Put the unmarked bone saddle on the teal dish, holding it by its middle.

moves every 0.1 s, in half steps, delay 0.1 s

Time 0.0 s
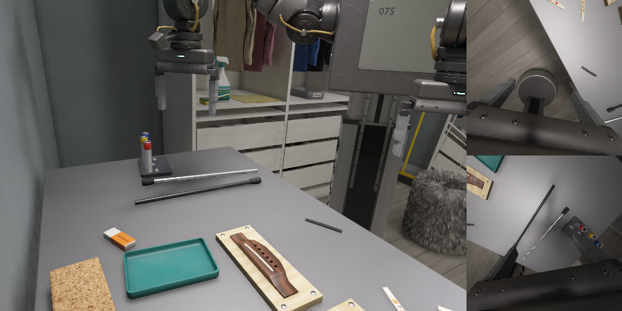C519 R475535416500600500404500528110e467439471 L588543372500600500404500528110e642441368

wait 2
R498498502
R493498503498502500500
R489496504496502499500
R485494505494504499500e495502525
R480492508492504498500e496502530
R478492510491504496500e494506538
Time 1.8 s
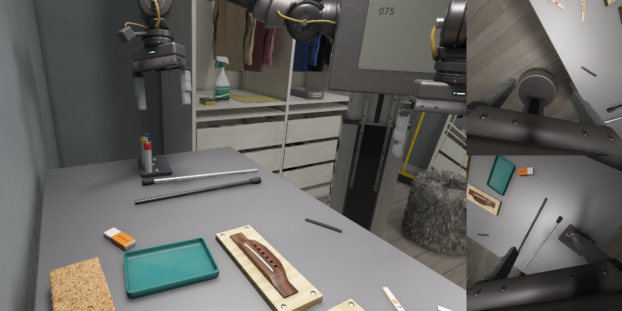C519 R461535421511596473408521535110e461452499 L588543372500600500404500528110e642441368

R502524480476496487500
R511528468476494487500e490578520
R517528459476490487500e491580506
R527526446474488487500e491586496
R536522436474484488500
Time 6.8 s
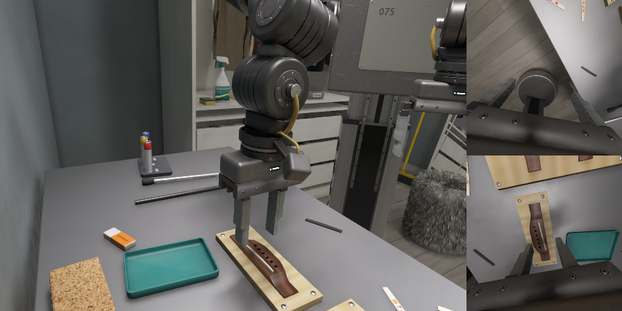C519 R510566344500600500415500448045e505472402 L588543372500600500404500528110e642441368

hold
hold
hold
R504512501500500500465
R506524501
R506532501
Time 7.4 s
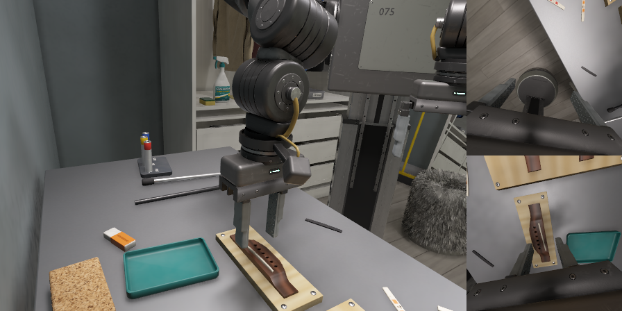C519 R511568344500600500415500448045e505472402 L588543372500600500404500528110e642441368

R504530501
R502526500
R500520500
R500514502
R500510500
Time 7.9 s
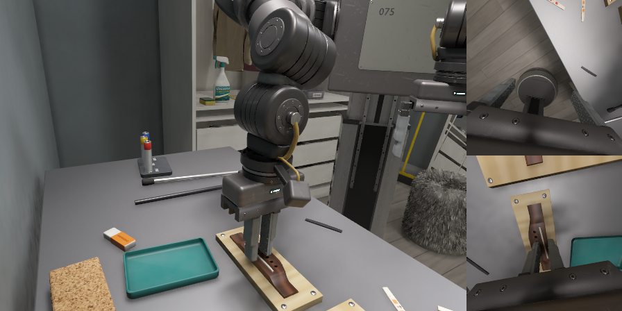C519 R511574345500600500415500448010e506477401 L588543372500600500404500528110e642441368

hold
R500502500
hold
R500500502500500500490
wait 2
R500500500
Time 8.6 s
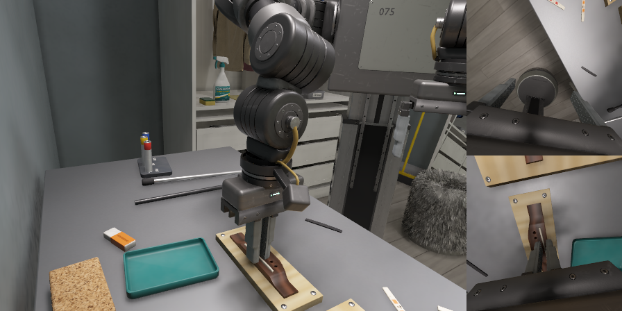C519 R511575345500600500415500448006e506478401 L588543372500600500404500528110e642441368

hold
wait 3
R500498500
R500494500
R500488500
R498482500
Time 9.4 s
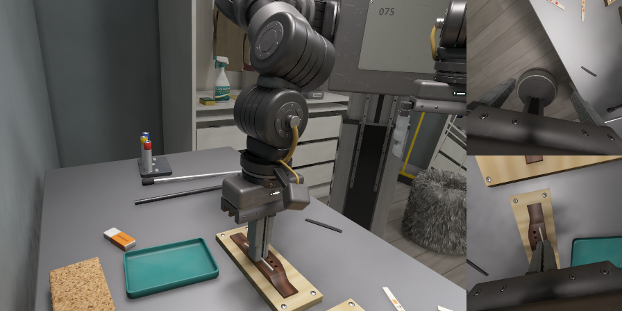C519 R511575345500600500415500448002e506478401 L588543372500600500404500528110e642441368

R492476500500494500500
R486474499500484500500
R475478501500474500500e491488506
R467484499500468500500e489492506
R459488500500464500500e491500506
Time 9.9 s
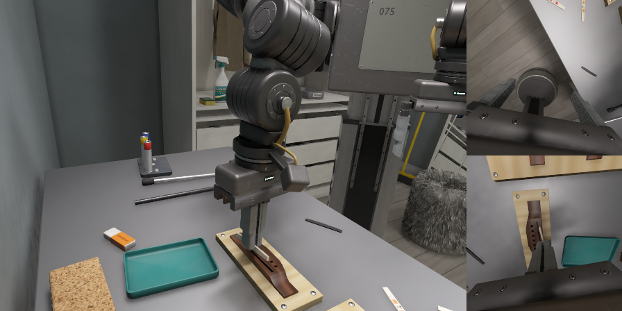C519 R508569345500600500422500437003e504475402 L588543372500600500404500528110e642441368

R455494501502462500500e491506502
R449496502500462500500e491508506
R443500500500462500500e489514502
R429506500500464500500e498524502
R420514502500466500500e502538498
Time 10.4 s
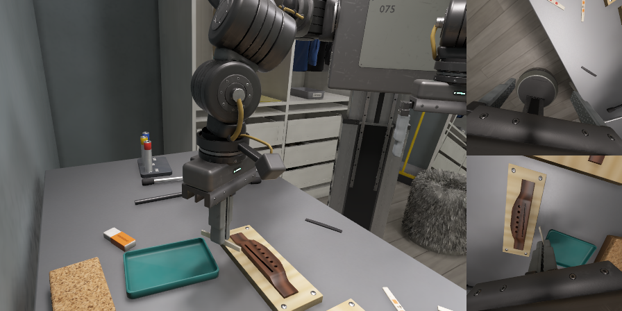C519 R495568345500600500446500416002e502476403 L588543372500600500404500528110e641441368

R424516501500474502500e510542492
R441520500500484502500
R465520501
R482512500
R494506499
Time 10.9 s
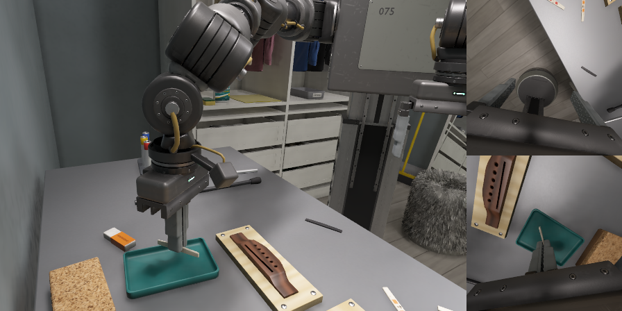C519 R481573345500600500460500408002e505485401 L588543372500600500404500528110e642441368

R498504500
hold
hold
hold
R500506500
R500514500
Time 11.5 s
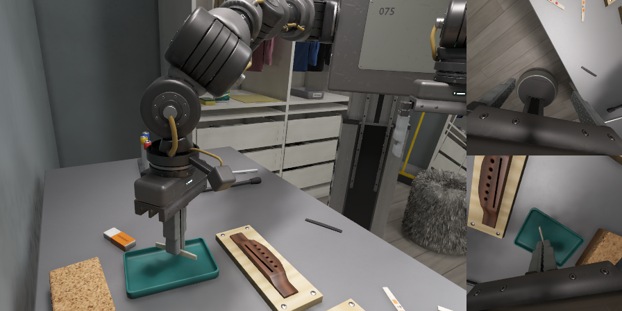C519 R480574345500600500460500408002e506486401 L588543372500600500404500528110e642441368

R502520500
R500518500
R500514500
R500510500
hold
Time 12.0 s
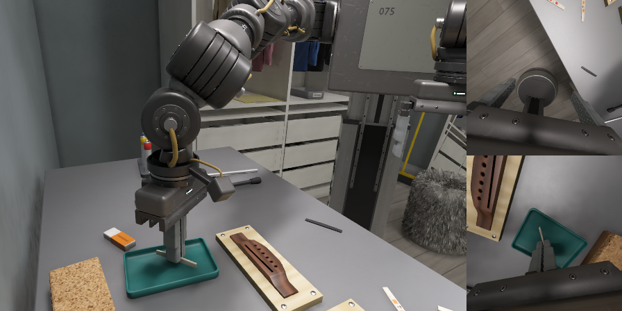C519 R480577345500600500460500408002e507490401 L588543372500600500404500528110e642441368

R500502500
hold
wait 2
R502500500500500500510
R502500500500500500508
hold
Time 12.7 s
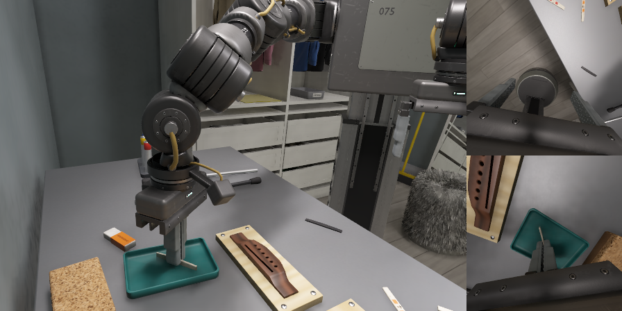C519 R480578345500600500460500408002e507491400 L588543372500600500404500528110e642441368

hold
R500496500
R500492500
R500478500
R500462502
R500442502500498500540
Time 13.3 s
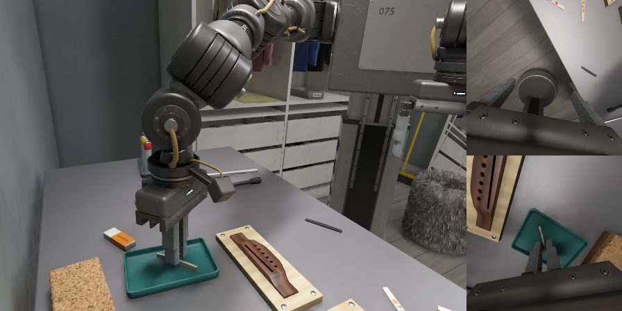C519 R480577345500600500460500408009e507489401 L588543372500600500404500528110e642441368

R500428502
R500424500
R502434500
R502454500
R500476500
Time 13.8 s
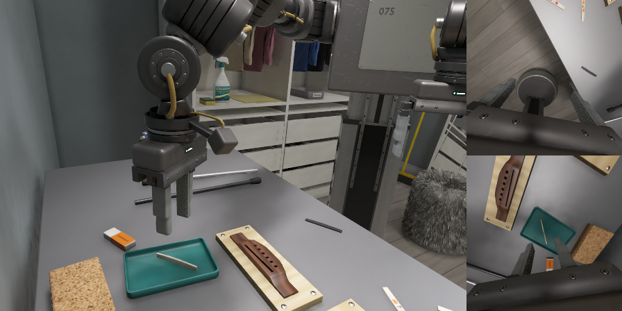C519 R480561345500600500461500408048e503477402 L588543372500600500404500528110e642441368

hold
R500500500
hold
hold
hold
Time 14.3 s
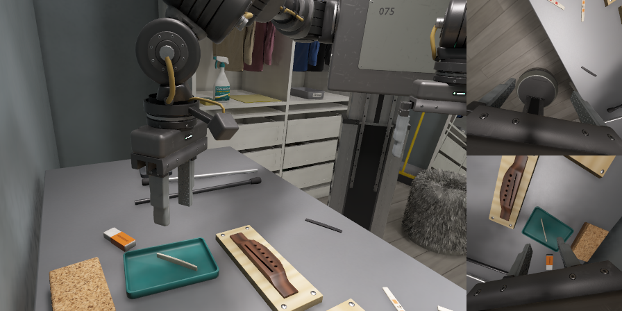C519 R480558345500600500461500408049e503475402 L588543372500600500404500528110e642441368

hold
hold
hold
hold
hold
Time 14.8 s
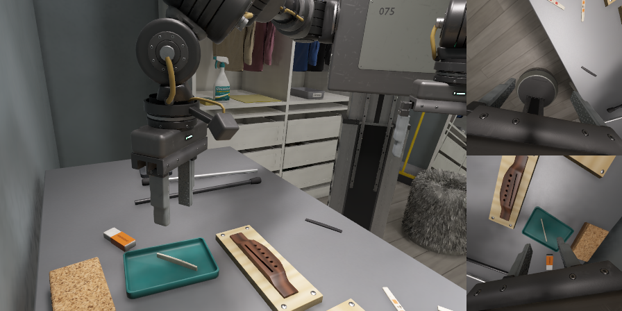C519 R480558345500600500461500408049e503475402 L588543372500600500404500528110e642441368

done
